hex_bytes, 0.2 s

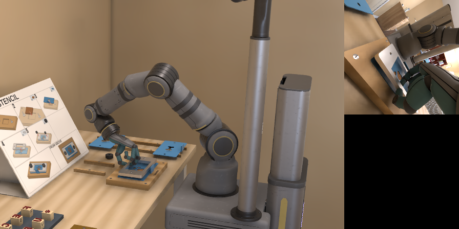R -120 672 1680, 8 94 -34, 93 -20 -32, 1, tips 14 29 90, 16 47 92, 6 37 53. Base. Camera 1549, 1 28 96, 100 -4 0

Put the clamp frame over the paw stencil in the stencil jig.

80E7FB82E800800800FFF81080080E800800800800800800800800800
